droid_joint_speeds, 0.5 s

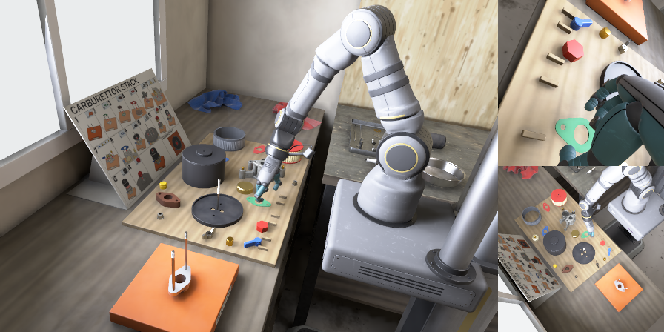R joints 11 24 -13 130 55 39 -135, 351 -58 859, -9 -18 -98, 42 88 -21, 31, tips 13 9 91, 13 69 91, 5 37 62. Torso joints 584. Base. Camera 209 779 1430, 21 -84 -49, -95 -29 9

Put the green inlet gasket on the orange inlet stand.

[0.25, 0.18, 0.10, -0.16, 0.27, 0.25, -0.30, 0.61, 0.000, 0.000, 0.000, 0.000, 0.000, 0.000, 0.000, 0.000, 0.000, 0.000, 0.000, 0.000, 0.000]
